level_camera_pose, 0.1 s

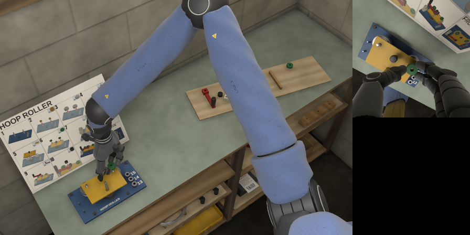R -256 1303 804, 0 100 2, 42 -2 91, 18, tips 0 -22 176, 15 20 178, -15 18 178. Base. Camera 1407, -1 79 62, 100 2 0
R436826451500600502542498591018t500500500i500500500m500500500 B500500500

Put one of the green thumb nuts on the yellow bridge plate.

R436827451501600502542497591003t500510497i500492497m500493498
